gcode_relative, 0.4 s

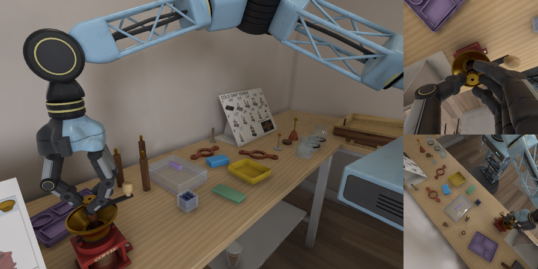R 460 682 193, 0 0 -100, -27 -96 0, 22, tips 0 -20 175, 30 13 176, 0 25 179, -30 14 176. Camera 0 687 467, 79 -51 -34, -54 -84 -1

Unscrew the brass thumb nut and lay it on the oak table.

G91 G1 X0.2 Y-0.5 Z3.4 A0.0 B0.0 C0.0 S6.7
